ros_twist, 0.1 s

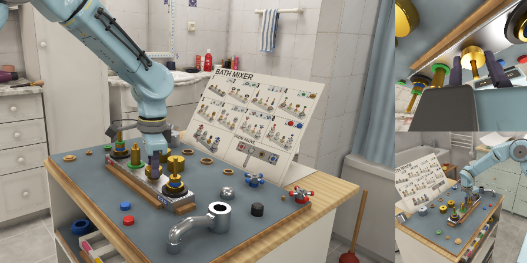R 571 34 872, 0 0 -100, -42 -91 0, 39. Base. Camera 188 -541 1179, 64 70 -30, 75 -66 4

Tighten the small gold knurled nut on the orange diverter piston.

twist: {linear: {x: 0.028, y: -0.032, z: -0.001}, angular: {x: -0.01, y: 0.00, z: -2.12}}
gripper: {position: 0.000}
cmd_vel: {linear: {x: 0.000, y: 0.000}, angular: {z: 0.00}}
